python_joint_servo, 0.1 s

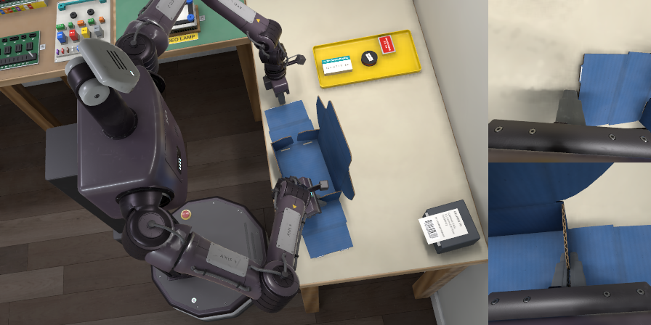R joints 64 29 -107 96 -38 -48 132, 477 -59 22, 48 6 -87, 12 -99 0, 2. L joints 79 64 -122 93 -40 6 -56, 415 323 15, 3 -26 -97, 11 -96 26, 0. Torso joints 872. Base. Camera 380 -557 1561, -7 40 -91, 98 -13 -14
right.servo_j([1.120, 0.514, -1.873, 1.678, -0.659, -0.836, 2.311])
right.gripper.move(0.002)
left.servo_j([1.375, 1.116, -2.121, 1.615, -0.700, 0.099, -0.974])
left.gripper.move(0.000)
torso.move(0.872)
base.move(0.000, 0.000, 0.000)

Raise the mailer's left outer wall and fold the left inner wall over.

right.servo_j([1.115, 0.511, -1.896, 1.665, -0.621, -0.836, 2.292])
right.gripper.move(0.000)
left.servo_j([1.379, 1.118, -2.119, 1.620, -0.706, 0.098, -0.972])
